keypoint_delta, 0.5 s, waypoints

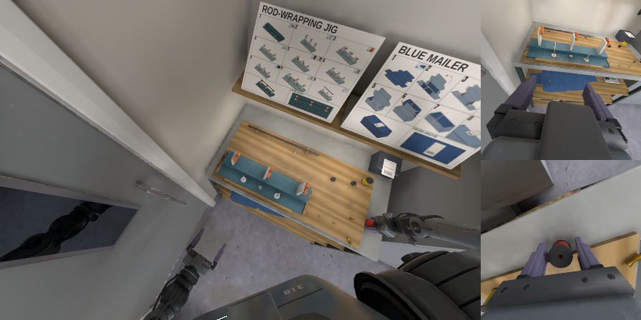R 672 935 10, -5 100 3, -61 -1 -80, 55. L -111 757 -49, 47 42 78, 86 0 -51, 94. Base. Camera 958, 0 93 36, 100 0 0

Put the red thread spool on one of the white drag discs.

R501498500484499481515500521 L500500500 B500500500
